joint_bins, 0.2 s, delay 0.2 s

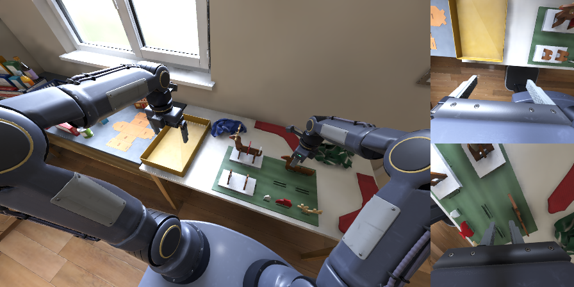R joints -11 42 -6 84 -19 57 -51, 536 -172 144, 0 0 -100, 92 -38 0, 30. L joints 2 -1 -3 103 -20 78 -1, 358 320 315, 0 0 -100, 0 -100 0, 110. Torso joints 497. Base. Camera 44 28 746, 60 22 -77, 35 -94 0

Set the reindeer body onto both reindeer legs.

142 136 135 114 124 132 92 69 128 128 128 128 128 128 128 255 128 128 128 128
